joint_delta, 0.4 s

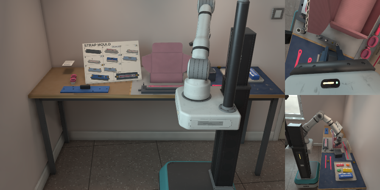R joints 103 40 98 16 55 -141, -5 -518 121, 27 14 -95, 47 -89 0, 24. Torso joints 490. Base. Camera 316 1377 839, 3 -89 -45, -100 -3 -1

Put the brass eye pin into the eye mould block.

R490560469488503400500 B500500500
